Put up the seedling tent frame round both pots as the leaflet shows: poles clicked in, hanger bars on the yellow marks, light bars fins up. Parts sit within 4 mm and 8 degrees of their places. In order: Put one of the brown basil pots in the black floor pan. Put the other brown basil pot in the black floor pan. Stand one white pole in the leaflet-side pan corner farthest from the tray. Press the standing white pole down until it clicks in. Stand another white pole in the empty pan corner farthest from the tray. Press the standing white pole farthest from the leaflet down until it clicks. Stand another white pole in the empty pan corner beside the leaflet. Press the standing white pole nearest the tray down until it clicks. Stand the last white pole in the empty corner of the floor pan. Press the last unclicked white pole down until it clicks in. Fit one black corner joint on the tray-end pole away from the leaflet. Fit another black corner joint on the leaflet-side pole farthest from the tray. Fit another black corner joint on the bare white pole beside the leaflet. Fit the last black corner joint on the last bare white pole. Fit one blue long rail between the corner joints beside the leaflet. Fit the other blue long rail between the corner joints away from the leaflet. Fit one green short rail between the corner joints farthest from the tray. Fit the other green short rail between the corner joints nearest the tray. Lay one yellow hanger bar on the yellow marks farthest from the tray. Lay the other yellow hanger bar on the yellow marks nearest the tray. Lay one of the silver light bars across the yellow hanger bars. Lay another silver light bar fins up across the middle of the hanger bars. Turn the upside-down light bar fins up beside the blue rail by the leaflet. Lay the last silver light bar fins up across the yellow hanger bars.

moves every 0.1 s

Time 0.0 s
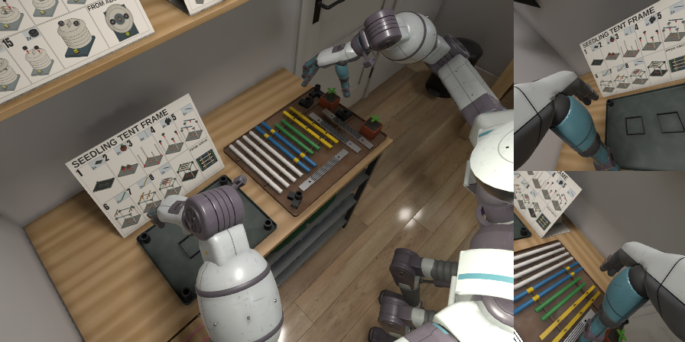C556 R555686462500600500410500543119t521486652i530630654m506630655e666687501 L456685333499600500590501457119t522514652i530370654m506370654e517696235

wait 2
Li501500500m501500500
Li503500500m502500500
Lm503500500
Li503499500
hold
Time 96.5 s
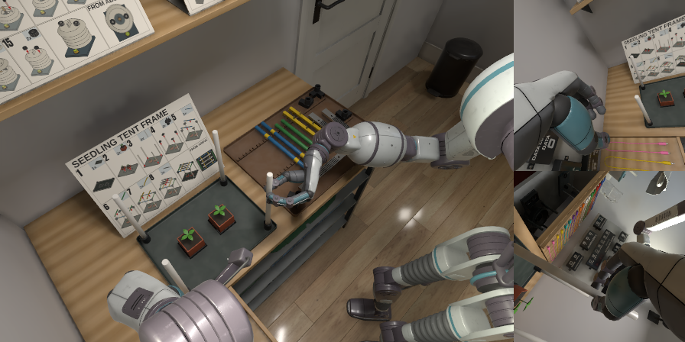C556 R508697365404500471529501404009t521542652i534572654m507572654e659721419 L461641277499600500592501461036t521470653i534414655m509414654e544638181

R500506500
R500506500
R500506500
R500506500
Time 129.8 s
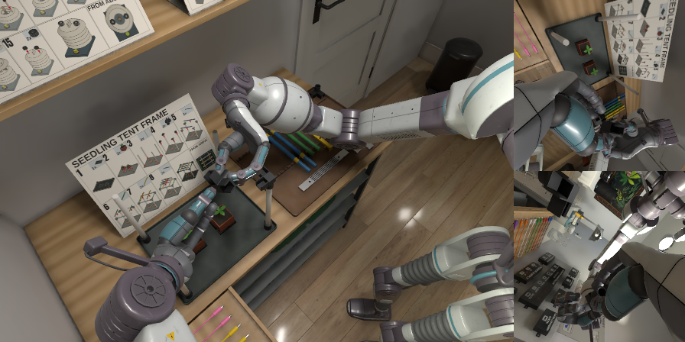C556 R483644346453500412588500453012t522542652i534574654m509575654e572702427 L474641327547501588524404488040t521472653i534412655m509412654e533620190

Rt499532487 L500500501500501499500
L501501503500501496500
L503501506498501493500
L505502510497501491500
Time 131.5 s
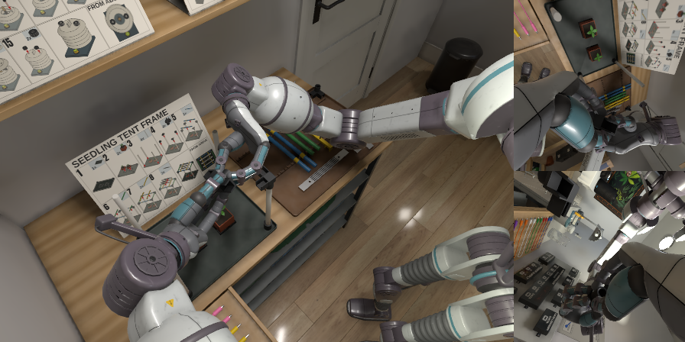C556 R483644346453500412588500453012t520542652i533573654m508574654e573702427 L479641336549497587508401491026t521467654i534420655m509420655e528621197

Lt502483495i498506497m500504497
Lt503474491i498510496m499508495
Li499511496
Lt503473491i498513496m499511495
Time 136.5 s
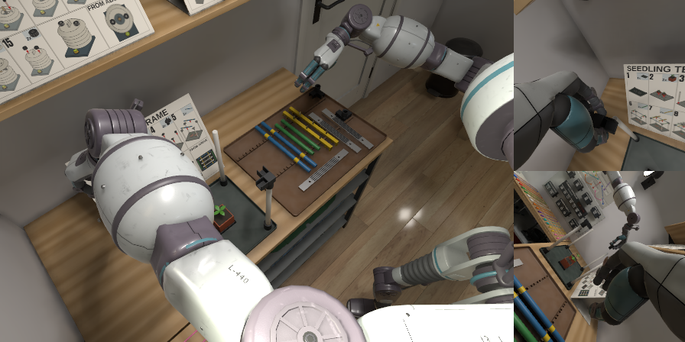C556 R539686467444582487455457422036t521530653i534586654m509586655e678679460 L413662350504600502600496496022t521463652i534421654m509421654e509594255

R514519537500513486500 L486515519496504507500
R514519537500513486500 L492513510
R514518536500512486500 L497507503t502469489i497517495m499514494
R514518536499513486500 Lt501476492i498514496m500511496
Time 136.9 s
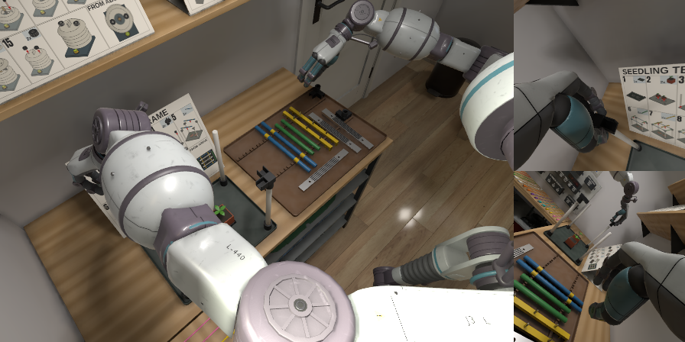C556 R545694481458591494437466431036t521530653i534586654m509586655e682671463 L410666354500600499600500494022t521463652i534421654m508421654e508597262

R514519536500513487500 Lt501477493i498513496
R514521536500513486500
R513521537500513486500e499484509 Lt502477493
R512521537500513486500
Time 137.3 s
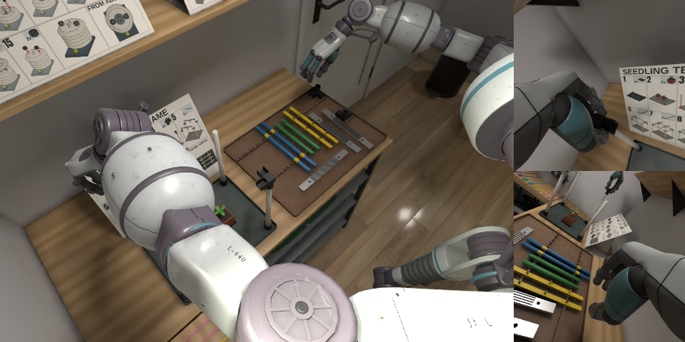C556 R552704499478598499417481447036t521530653i534586654m509586655e683664467 L410666354500600499600500494022t521463652i534421654m509421654e508597262

R514524538500512486500
R514525539500512487500
R515529540500510489500
R515531539500508491500
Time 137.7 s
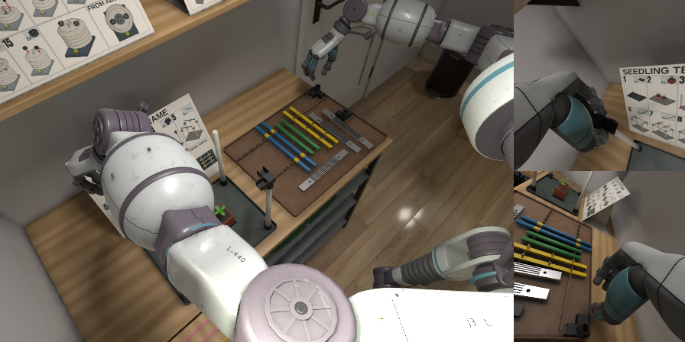C556 R559715515496600500408496461036t521530653i534586654m509586655e680657472 L410666354500600499600500494022t521463652i534421654m509421654e508597262

R513533532500505494500
R509533523501503497500
R505527512
R502518504
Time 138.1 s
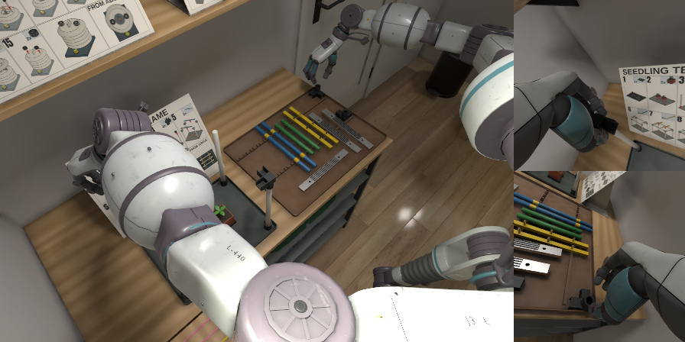C556 R563727523500600500407500464036t521530653i534586654m509586655e676658473 L410666354500600499600500494022t521463652i534421654m509421654e508597262

R500509500
hold
hold
hold
L500501500501498499500
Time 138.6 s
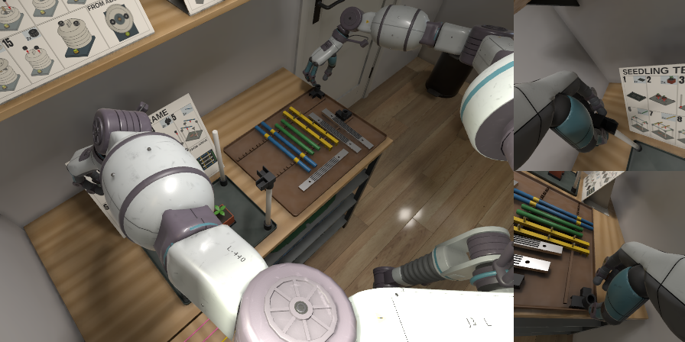C556 R562729524500600500407500464036t521530653i534586654m509586655e676658473 L410666354500600499600500494022t521463652i534421654m509421654e508597262

L499501499502495497500
L499502499502495497500
L499504500
L500506501
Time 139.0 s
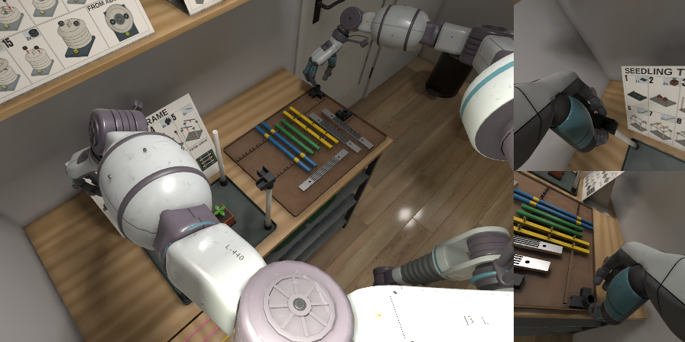C556 R562729524500600500407500464036t521530653i534586654m509586655e676658473 L410667354503600502600497499022t521463652i534421654m509421654e508598263

L500506500
L500505500
L500505500
L501506500
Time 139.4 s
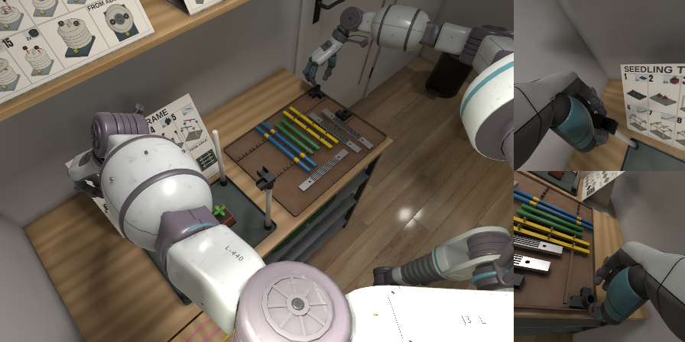C556 R562729523500600500407500464036t521530653i534586654m509586655e676658473 L410669354503600502600497499022t521463652i534421654m509421654e508599263

L501506500
L500506500
L500506500t504473491i497515495m499513495
L501505500
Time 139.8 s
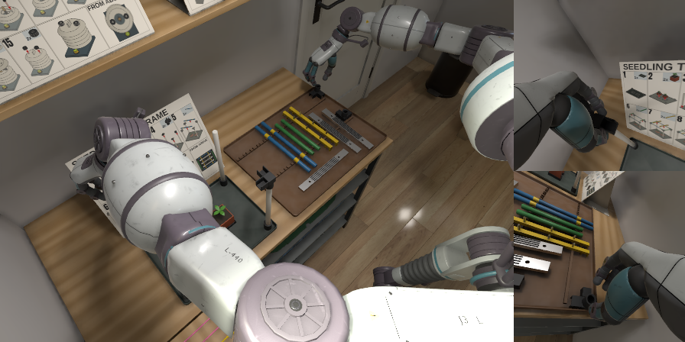C556 R562729524500600500407500464036t521530653i534586654m509586655e676658473 L410672354503600502600497499022t521463652i534421654m509421654e508600263

L501505500
L500506500t503473491
L500506500t503470489i498517494m500514494
L500504500
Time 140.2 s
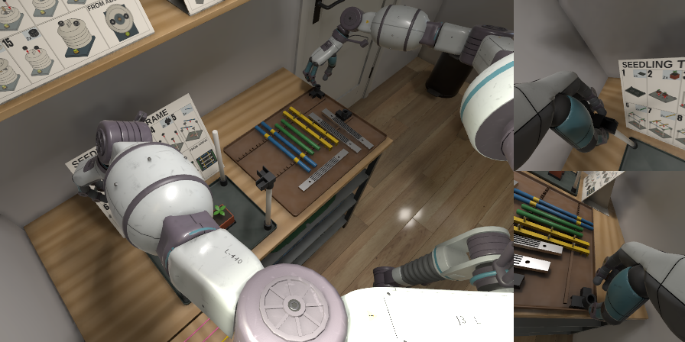C556 R562729524500600500407500464036t521530653i534586654m509586655e676658473 L410674354503600502600497499022t521463652i534421654m508421654e507601263

Lt502475492i498514496m500511496
hold
Lt503471490i497516495m500513495
Lt503468488i497518494m500515494
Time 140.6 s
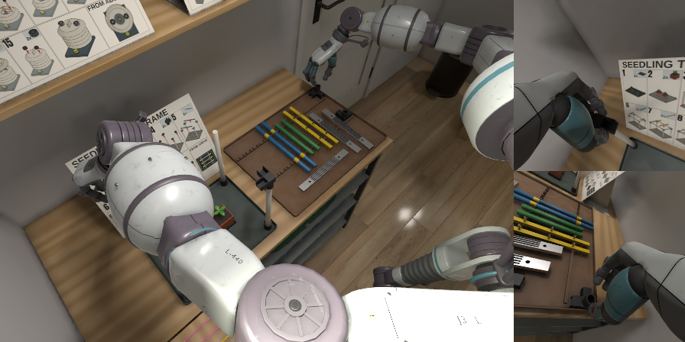C556 R563729523500600500407500464036t521530653i534586654m509586655e676658473 L410674354502600502600498499022t521463652i534421654m509421654e507601263

L499501500t504466487i497519493m500515493
hold
hold
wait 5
R500505499500501500500 Lt502476492i497513496m499511496
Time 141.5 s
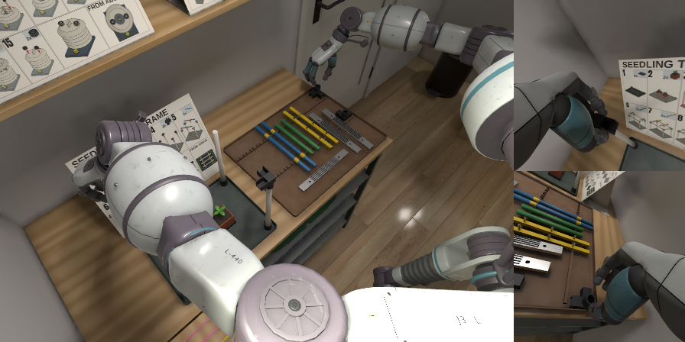C556 R563729523500600500407500464036t521530653i534586654m509586655e676658473 L409674354503600502600497499021t521463652i535422654m509421654e507602263

R499510499 L501502501t501493498i499504499m500503499
R500518499500501500500 Lt500501500i500499500m500499500
R500523500500501500500
R500521500 Li500499500m500499500
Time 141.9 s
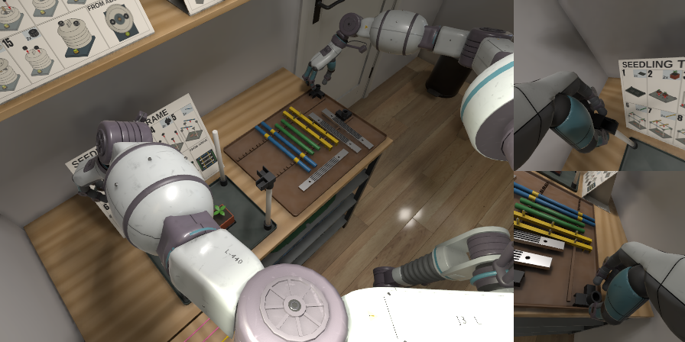C556 R563736523500600500406500466036t521530653i534586654m509586655e675660473 L410674354502600502600498499025t521465653i535420654m509420654e507602263

R499514500t500503500i500499500m500498500 Lt500501500m500499500
R500507500t500507500i500495500m500495500 L500497500t500503500i500497500m500497500
R500502500t500510500i500492500m500491500 L500491500t500505500i499495500m500494500
R500500500t500512500i500489500m500489500 L500481500t500505500i499494500m500493500
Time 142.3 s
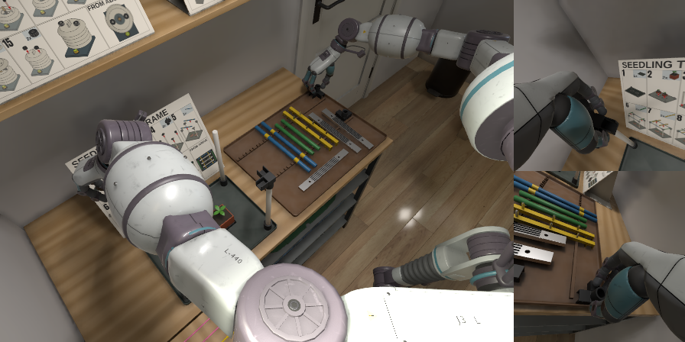C556 R562739523500600500406500466026t521536653i534582655m509582655e674662472 L410673354503600502600497499031t521468653i535417654m509417654e507601263

Rt500505500i500489500m500490500 L500476500t500503500i499497500m500497500
Rt500499500i500495500m500499500 L500479500t500501500
Rt502514495i499495498m500495497 L500487500t500499500
Rt504530489i498491496m499489494 L500495500
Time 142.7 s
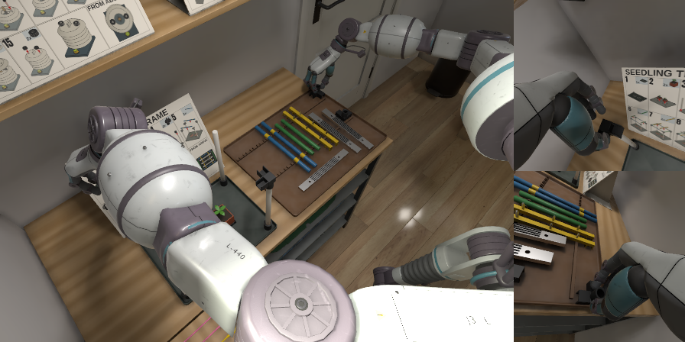C556 R563739523500600500406500466017t521538654i534575655m509576655e674662472 L410665354503600502600497499037t521471653i534414654m509414654e508597263

Rt504535486i498488495m499486493 L499498500
Rt503526491i498489496m499489495
Rt503526491i498487496m500488495
R500499500t503526490i497486495m500487494 L501499500t500503500i500498500m500498500
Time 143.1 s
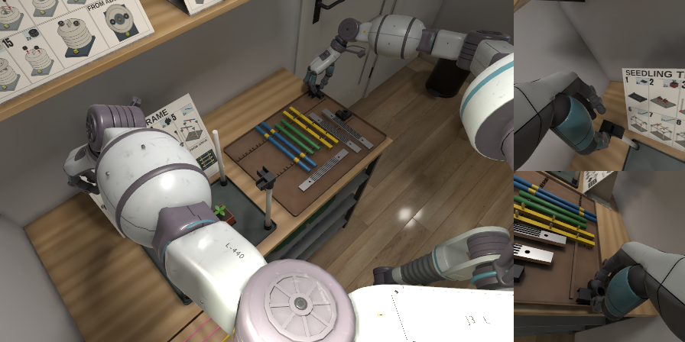C556 R562739523500600500406500466014t522542653i534577655m508576654e674662472 L410664354503600502600497499036t521470653i534414654m509414654e508597263

R500494500t503527490 L502494499501499499500
R500487500t503528489i497485495 L504487498
R500480500t502529489m499486494 L511478496502495497500
R500476499 L520474494504491495500
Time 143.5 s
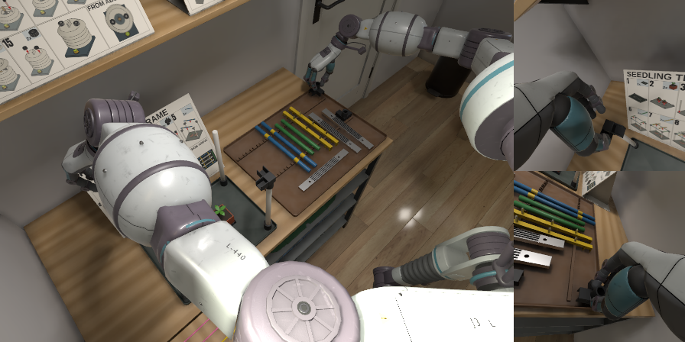C556 R562735523500600500406500466014t522542653i534577655m509576654e675660473 L412659353505600504600495502040t521473653i534412654m509412654e509594261

R498472495499500500500t503530488i498484494 L524475493505487492500
R494470489498500500500t503531488m499485494 L524480493506486491500
R487468479495501499500t503531487i497483494m499485493 L523485494506485490500
R481468469491501499500t503532487 L523487494506485490500
